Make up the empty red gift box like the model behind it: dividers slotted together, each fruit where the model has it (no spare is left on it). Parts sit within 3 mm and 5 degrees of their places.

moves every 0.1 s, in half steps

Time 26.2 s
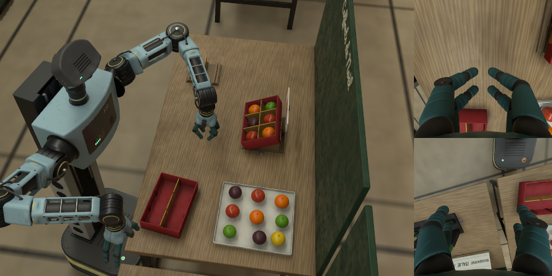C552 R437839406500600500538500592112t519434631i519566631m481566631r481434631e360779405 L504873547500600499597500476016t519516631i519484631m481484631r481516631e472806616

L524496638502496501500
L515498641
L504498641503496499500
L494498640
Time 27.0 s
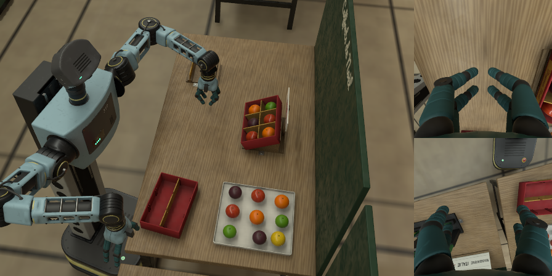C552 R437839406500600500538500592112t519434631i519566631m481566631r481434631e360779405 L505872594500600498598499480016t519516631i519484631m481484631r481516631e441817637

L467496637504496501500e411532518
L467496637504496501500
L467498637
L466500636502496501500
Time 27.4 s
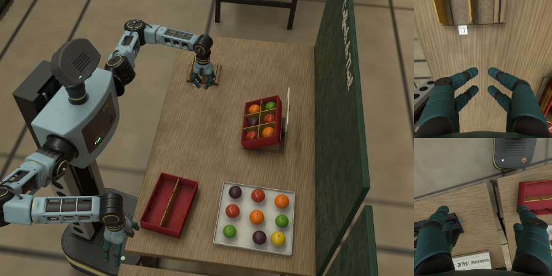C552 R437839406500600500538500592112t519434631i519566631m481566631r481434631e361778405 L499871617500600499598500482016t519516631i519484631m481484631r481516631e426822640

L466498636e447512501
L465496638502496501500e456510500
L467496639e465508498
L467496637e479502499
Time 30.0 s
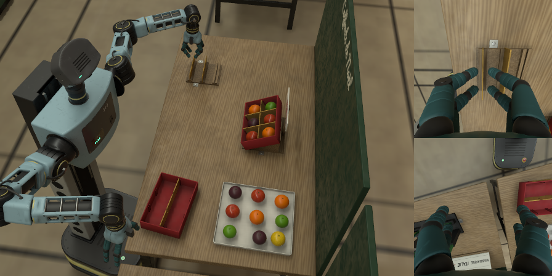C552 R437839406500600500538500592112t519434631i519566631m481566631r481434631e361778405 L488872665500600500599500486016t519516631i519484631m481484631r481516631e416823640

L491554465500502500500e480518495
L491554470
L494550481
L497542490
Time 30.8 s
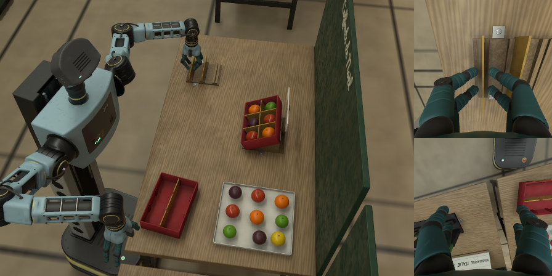C552 R437839406500600500538500592112t519434631i519566631m481566631r481434631e361778405 L487885660500600500599500485016t519516631i519484631m481484631r481516631e413825639

hold
Lt500495500r500496500
Lt500495500i500504500m500504500r500496500
Lt500495500i500504500m500504500r500496500
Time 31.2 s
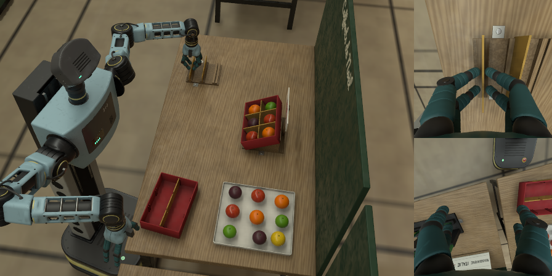C552 R437839406500600500538500592112t519434631i519566631m481566631r481434631e361778405 L487885660500600500599500485006t519510631i519488631m481488631r481512631e413825639

Lt500495500i500504500r500496500
Lt500496500i500504500m500504500r500496500
Lt500500499i500499500m500504500r500496500
Lt500500499m500499500r500496500
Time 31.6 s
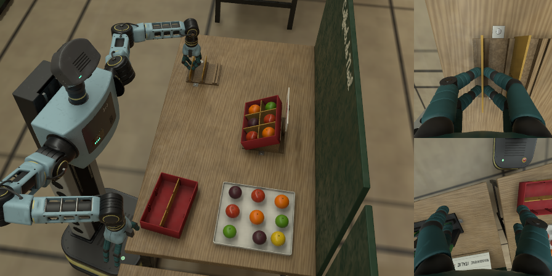C552 R437839406500600500538500592112t519434631i519566631m481566631r481434631e361778405 L487885660500600500599500485002t519507631i519490631m481491631r481508631e413825639

Lt500495498i500505498m500504498r500497498
Lt500490497i500513495m500511495r500490495
Lt500487494i500520491m500519491r500484491
Lt500487493i500520490m500519490r500483490
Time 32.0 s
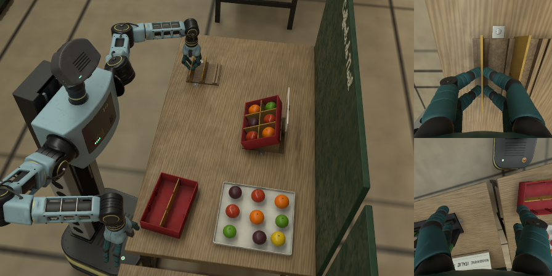C552 R437839406500600500538500592112t519434631i519566631m481566631r481434631e361778405 L487885660500600500599500485000t519505631i519492631m481492631r481506630e413825639

Lr500483491
hold
Lr500484492
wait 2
L497472501
L498444499e502498501
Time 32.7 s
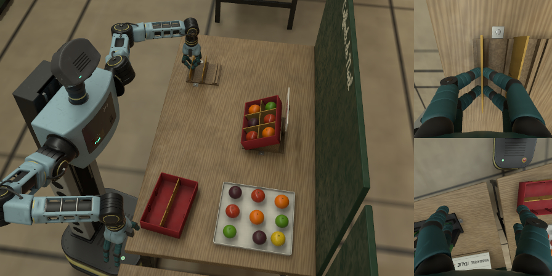C552 R437839406500600500538500592112t519434631i519566631m481566631r481434631e361778405 L487885660500600500599500485000t519505631i519492631m481492630r481506630e413825639

L502416488
L506410470500504500500
L514428435500514500500
L523454402499526502500e514494503
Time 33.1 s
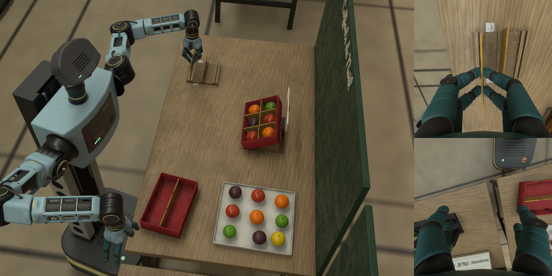C552 R437839406500600500538500592112t519434631i519566631m481566631r481434631e361778405 L488870653501600501598499481000t519505630i519492631m481492630r481506630e413823639

L530478377499532502500e525498502
L533490368499534502500e533496503
L534498364499534502500e544494502
L533500363497532501500e552492501
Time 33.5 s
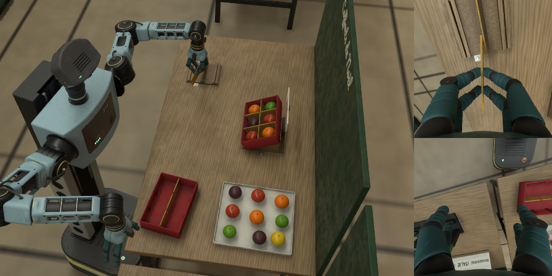C552 R437839406500600500538500592112t519434631i519566631m481566631r481434631e361778405 L495868631500600501592501462000t519505630i519492631m481492630r481506630e418823640

L533500363498532499500e559488499
L533498363498532499500e566482498
L531498362498534499500e577480493
L530498364498534499500
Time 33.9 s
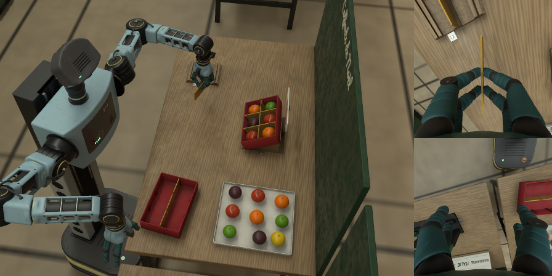C552 R437839406500600500538500592112t519434631i519566631m481566631r481434631e361778405 L500868611500600501585501447000t519505630i519492631m481492630r481506630e430820640

L532498365498534499500
L530500364497532501500
L526500363498534499500
L519500360498534499500
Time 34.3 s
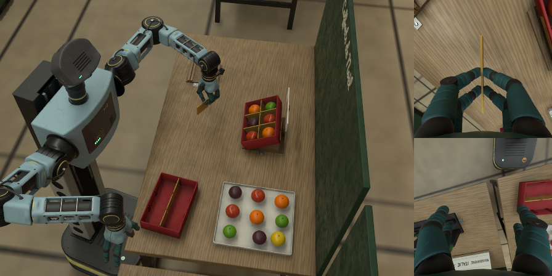C552 R437839406500600500538500592112t519434631i519566631m481566631r481434631e361778405 L507868584500600502570501429000t519505630i519492631m481492630r481506630e447814635

L510500360498534499500
L500498358496534499500m500517492r500485492
L490498359496534499500
L478498361497536501500e580472428
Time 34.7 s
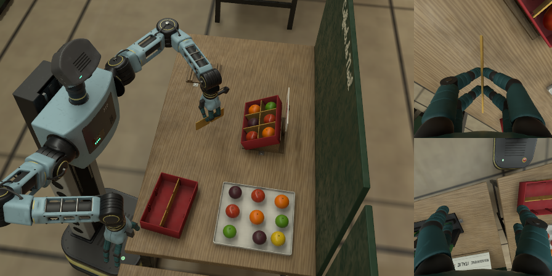C552 R437839406500600500538500592112t519434631i519566631m481566631r481434631e361778405 L507868560500600501555501416000t519505630i519492631m481492631r481506630e463809625

L469498364498536499500e577472419
L460500365498534499500e570472414
L450500369498534499500e562474412
L443500372497534501500e557476403
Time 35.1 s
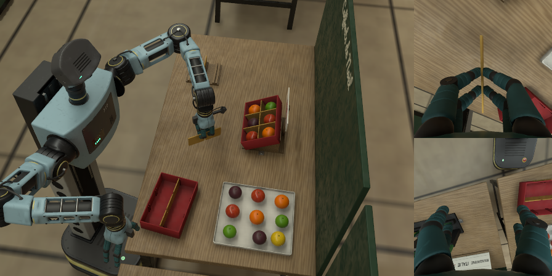C552 R437839406500600500538500592112t519434631i519566631m481566631r481434631e360778405 L502868540501600501539501408000t519505630i519492631m481492631r481506630e476804611

L438498373497534501500e551482401
L438498375497532501500e545486393
L438500375497532501500
L438500375498532499500
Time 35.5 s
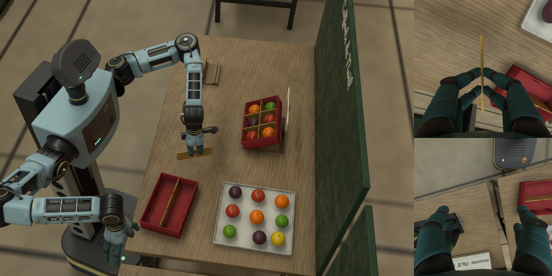C552 R437839406500600500538500592112t519434631i519566631m481566631r481434631e360778405 L491868515500600501517501402000t519505630i519492631m481492631r481506630e484801593

L437500377498534499500
L435500376498534499500
L435500376497534501500
L436500374497532501500
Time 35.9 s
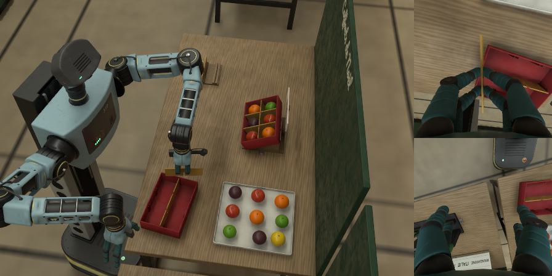C552 R437839406500600500538500592112t519434631i519566631m481566631r481434631e360778405 L482868496500600502500502400000t519505630i519492631m481492631r481506630e488801571

L438500375496532501500e482502373
L437500377496532499500
L439498384496532499500
L444500394498530499500
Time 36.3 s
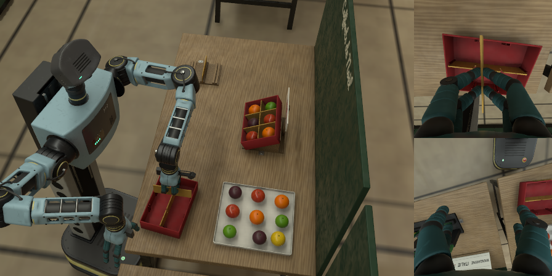C552 R437839406500600500539500592112t519434631i519566631m481566631r481434631e360778405 L470868472500600501479501402000t519505630i519492631m481492631r481506630e484801549

L458508420498522499500
L471516448497514501500
L486516474
L494512492
